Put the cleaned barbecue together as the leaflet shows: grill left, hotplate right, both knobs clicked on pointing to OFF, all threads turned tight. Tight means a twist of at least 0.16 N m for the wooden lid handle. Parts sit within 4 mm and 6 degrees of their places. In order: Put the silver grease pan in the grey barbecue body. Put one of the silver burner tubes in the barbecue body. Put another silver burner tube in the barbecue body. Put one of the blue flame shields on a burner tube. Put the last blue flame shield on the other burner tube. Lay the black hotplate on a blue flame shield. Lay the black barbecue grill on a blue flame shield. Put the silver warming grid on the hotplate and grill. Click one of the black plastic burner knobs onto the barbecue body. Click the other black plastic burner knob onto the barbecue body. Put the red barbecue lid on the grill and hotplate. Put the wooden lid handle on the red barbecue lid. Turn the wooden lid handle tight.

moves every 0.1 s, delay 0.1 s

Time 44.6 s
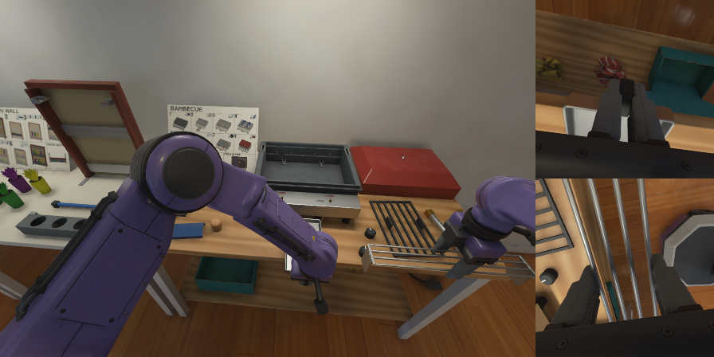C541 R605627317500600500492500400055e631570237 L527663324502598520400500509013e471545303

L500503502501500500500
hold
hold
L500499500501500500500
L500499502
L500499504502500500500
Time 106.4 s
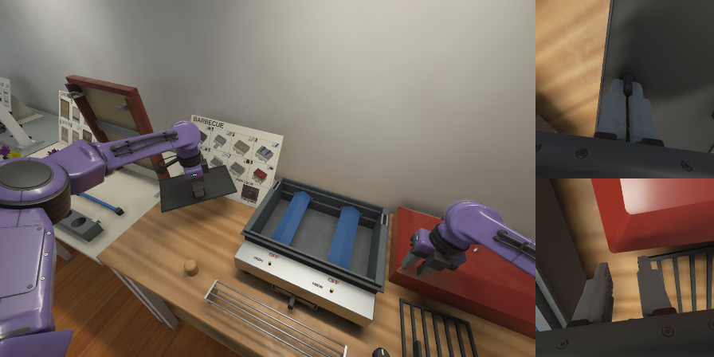C541 R596646323489599505590512458029e630582242 L444633383500600498466502594007e409561309

L561468484503536500500
L562470483503536500500
L562471483503535500500
L562472482502535500500e525493506
L562472482502535499500e527495507
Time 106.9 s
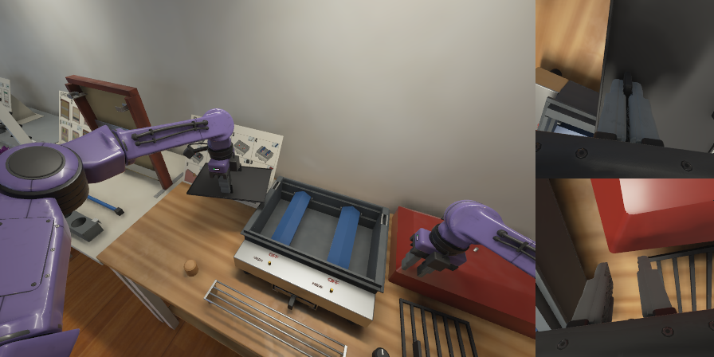C541 R596646323489599505590512458029e630581242 L470622376499600498520502598007e417556311

L562473482502535499500
L561473482502535499500
L561473482502535499500
L561472482502535498500
L562473482502535498500
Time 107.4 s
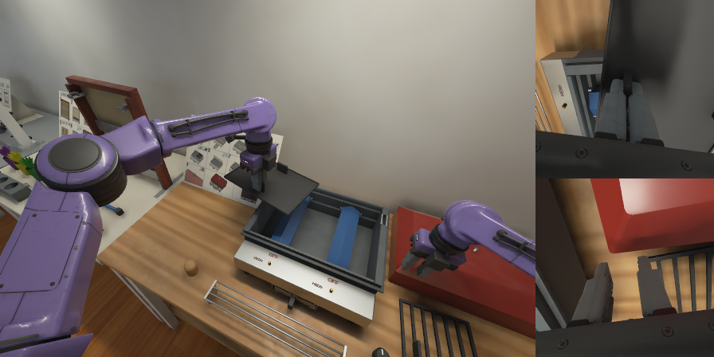C541 R596646323489599505590512458029e630582242 L496613369498600498567503574007e432554314

L561473482502535498500e541501500
L562476482502535498500
L563480482501535498500
L563488482501535498500
L563498481501535498500
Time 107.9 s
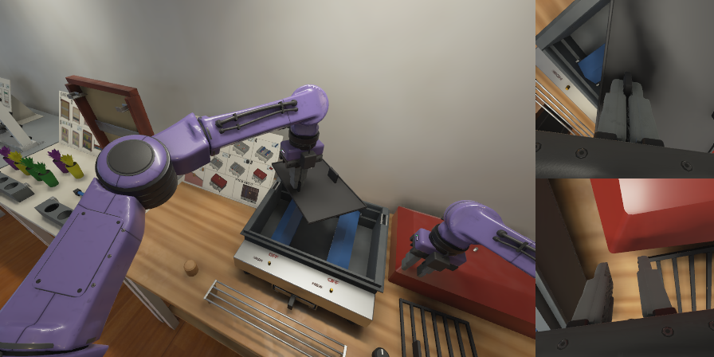C541 R596646323489599505590512458029e630582242 L522604362498600499596502529007e452554314

L557515483501535498500
L549530485501535497500
L535546490500534497500
L523553493500533497500e514536502
L511551496500525498500e503531504
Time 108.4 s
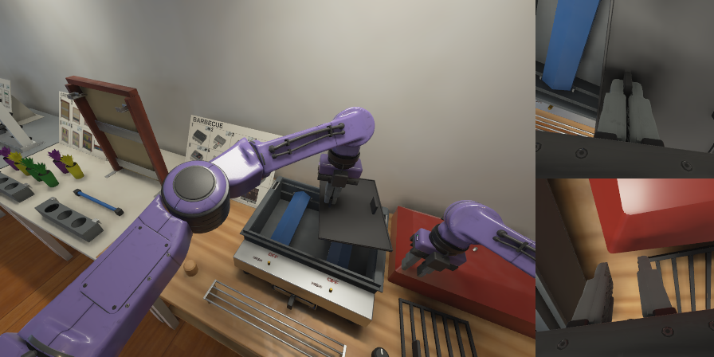C541 R596646324489599505590512458029e629582242 L543615356498600500597502476007e473562309

L504542498500517498500
L500525499
L499511499
hold
hold
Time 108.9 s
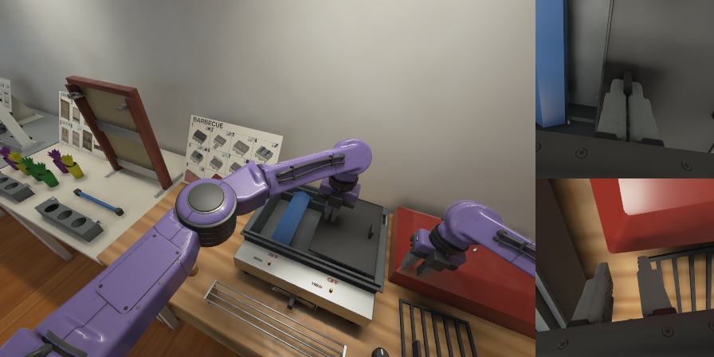C541 R596646323489599505590512458029e630582242 L545630355498600501590502457007e475572310

L500496499498500497500
L500496499
hold
L500496499499500497500
hold
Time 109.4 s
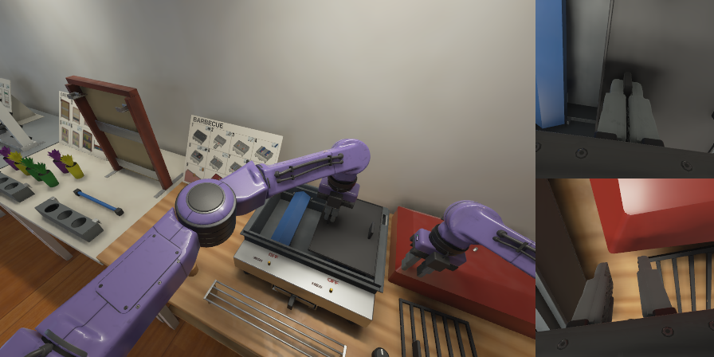C541 R596646323489599505590512458029e630582242 L545630355499600500590501457007e474572310

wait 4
L500495498
hold
hold
hold
L499496499498500497500
L498497499498499496500
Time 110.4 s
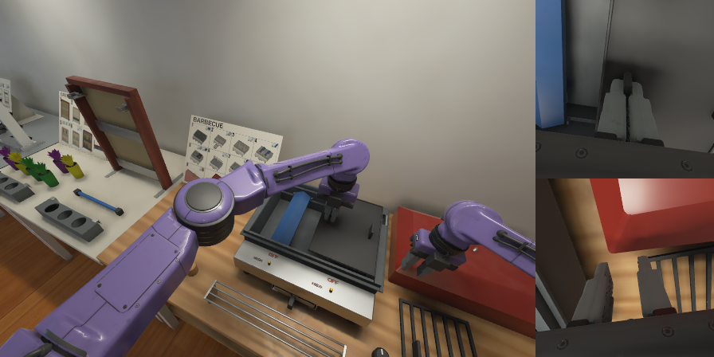C541 R596646324489599505590512458029e630582242 L545630355500600500590500457007e474572311

L498502499
L498508499
L499512499
L500512499
L501507499
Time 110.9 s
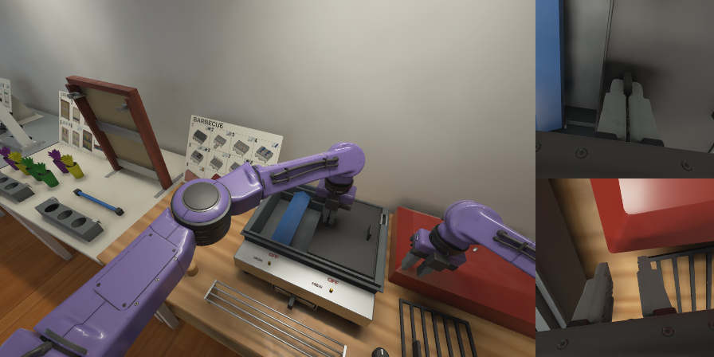C541 R596646324489599505590512458029e630582242 L544634355501600499591499458007e472574312

hold
hold
hold
hold
L500501499499500500510
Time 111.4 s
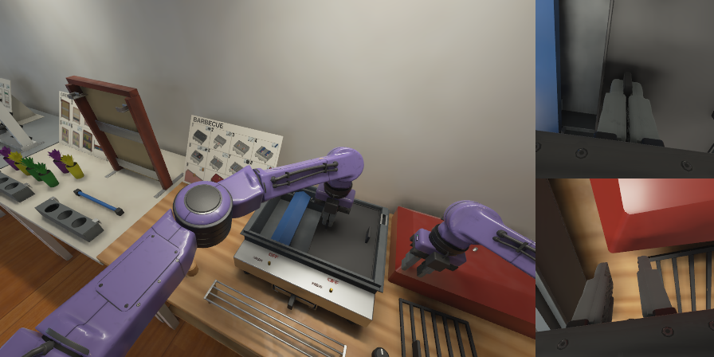C541 R596646324489599505590512458029e630582242 L545636355501600500591499458007e472575312

L500501499499500500509
hold
hold
R499500498499500500493 L500498500
R497501485495499501500 L499485500
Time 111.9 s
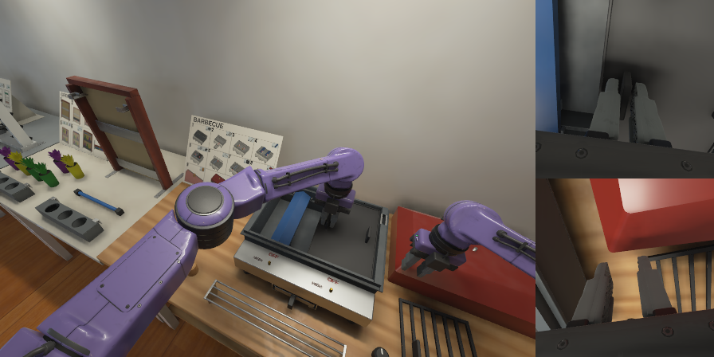C541 R596646324489599505590512458028e630582242 L545636355501600499591499458016e473575311

R494502469490498502500e503502490 L498469499
R491503452485497503500 L494455499
R489503441481497504500 L487448499
R488504435478496504500 L470451499
R488507434477496504500 L453460499e446476514
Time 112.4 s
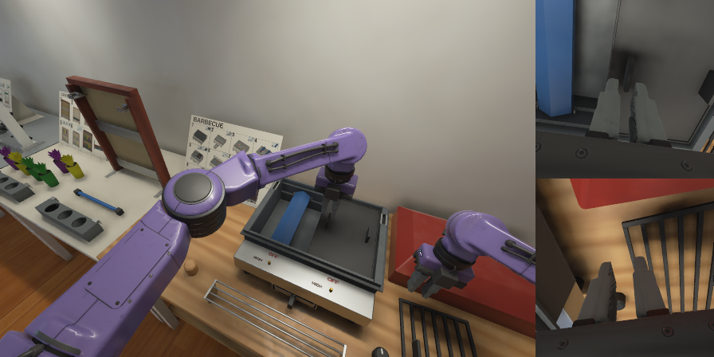C541 R593647308486598487591508459022e631581238 L542621355501600499591498458016e470568312

R488514437477495504500 L439471499e433482515
R489520444478495504500 L432480499
R492526459482496503500 L430486499
R496527475486497502500 L429491499
R499520488 L428495499e433498495
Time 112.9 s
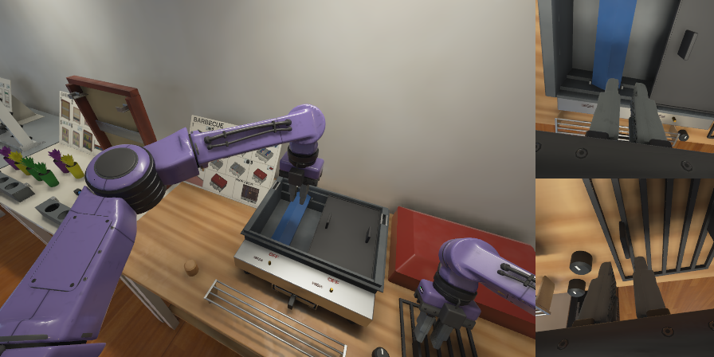C541 R589654285482589458593501463022e632582233 L517610355502600500591498458016e444560317

R500511495496499501500 L428497499e435503491
L427501499
L429504498
L437513498
L449519499
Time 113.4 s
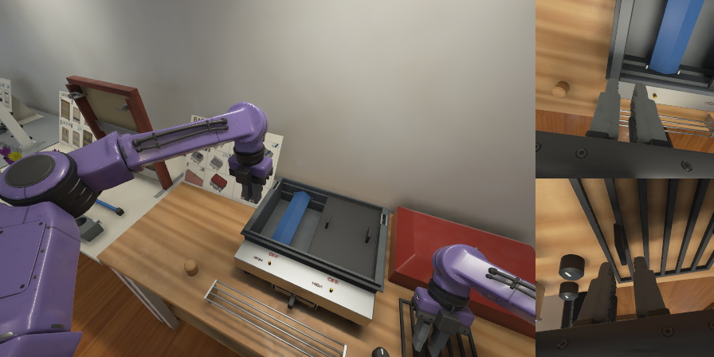C541 R589658282482587454593500464022e632584236 L487610354502600500591498458016e416560313

L468517499
L484510500
hold
hold
hold
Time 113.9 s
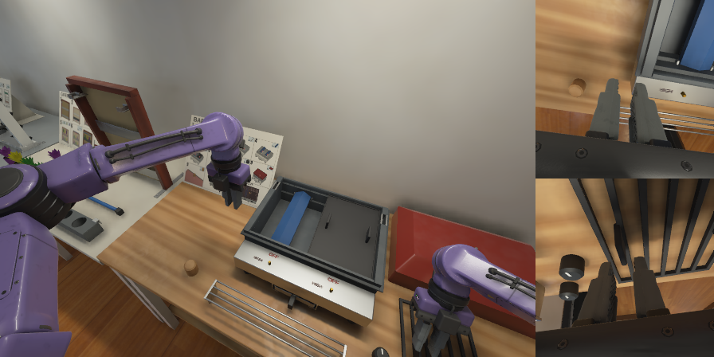C541 R589658282482587454593500464022e632584235 L476615354501600499591498458016e406563308

hold
hold
hold
L500501501
hold
hold
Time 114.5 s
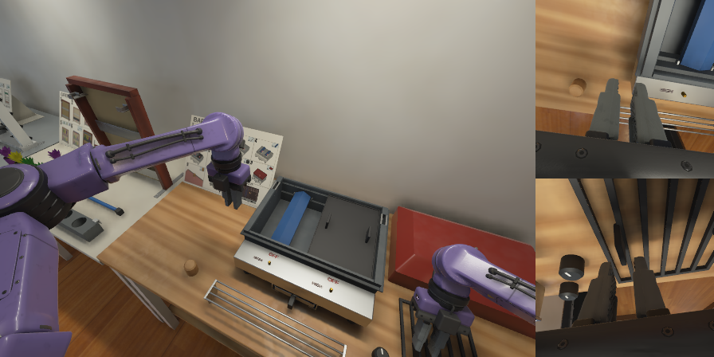C541 R589658283482587454593500464022e632584236 L476615354501600499591499458016e406563309

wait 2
R500501501
R499504502
R499510502
R499516501e498509504
R500518500
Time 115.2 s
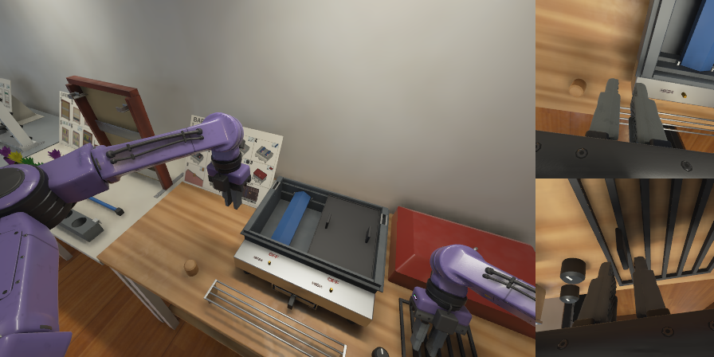C541 R589660283482587454593500464022e631584236 L476615354501600499591498458016e406563309

R500517499
R500511499500500500500
R500506500
hold
hold
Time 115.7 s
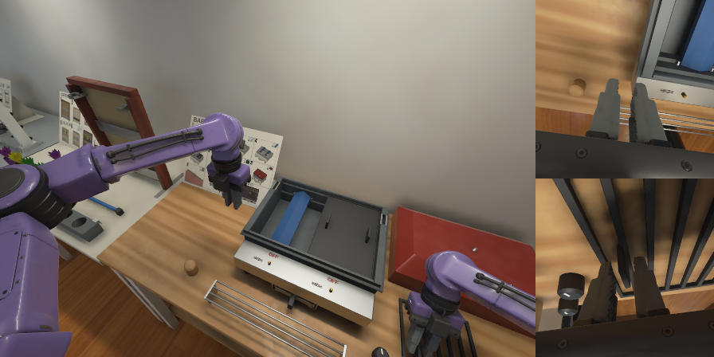C541 R589666283482587453593500464022e631587238 L476615354501600499591498458016e406564309

hold
R500500499500500500478
hold
hold
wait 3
R499485500500506500500
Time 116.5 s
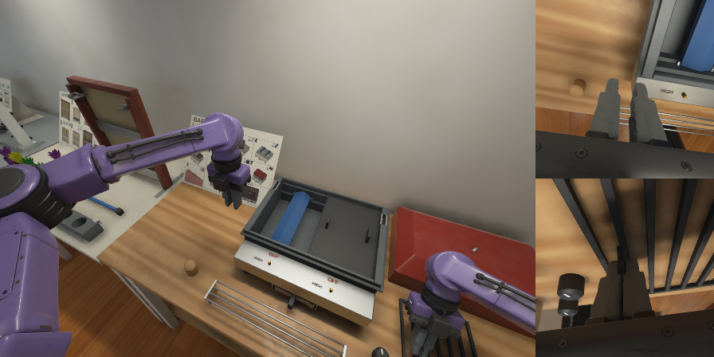C541 R589666283482587453593500464007e631587237 L476615354501600499591498458016e406563309

R498470501500512500500
R496455504500522499500
R494448505499529499500
R492448508499534499500
R490449512499536499500
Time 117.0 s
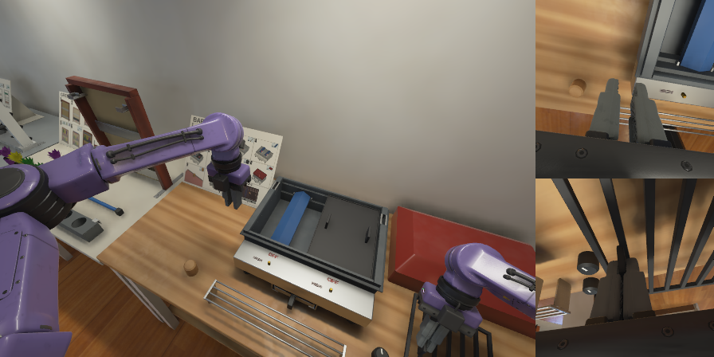C541 R587655284472587459583501445007e632583231 L476615354501600499591499458016e405563309

R487452516499536499500
R484453520499536500500
R482457523499536500500
R480460527499535500500
R477465530498535500500
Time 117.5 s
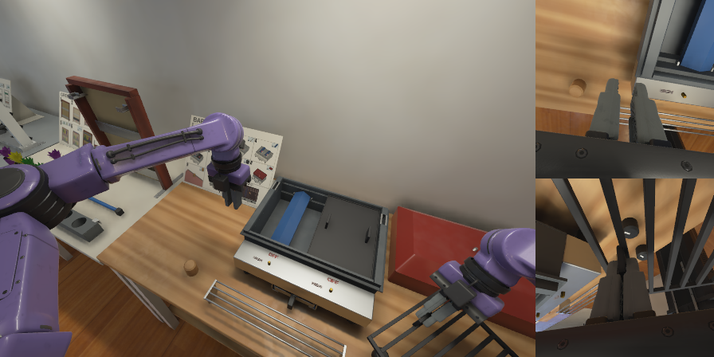C541 R581634292453587482537501407007e633578222 L476615354501600499591499458016e405563309

R475469533498535500500
R473475536498535500500e500497514
R472479538499535500500e499498519
R471483539499535501500
R471486539499535501500
